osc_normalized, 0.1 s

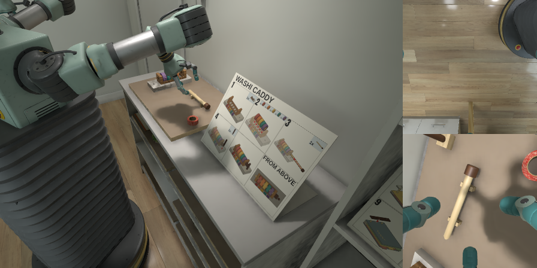R 514 -301 157, 40 -30 -87, -67 55 -50, 72, tips 0 -44 147, 38 22 147, -38 22 147. L 288 446 317, 0 0 -100, 0 -100 0, 142, tips 0 82 147, 71 -41 147, -71 -41 147. Base. Camera -273 -816 650, 67 38 -63, 49 -87 0

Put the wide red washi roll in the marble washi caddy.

[-0.090, -0.083, -0.051, 0.020, 0.025, -0.021, -0.01, 0.000, 0.000, 0.000, 0.000, 0.000, 0.000, 0.000, 0.000, 0.000, 0.000, 0.000, 0.000, 0.000, 0.000, 0.000, -1.00, 0.000, 0.000, 0.000, 0.000, 0.000, 0.000, 0.000, 0.000, 0.000, 0.000, 0.000, 0.000]
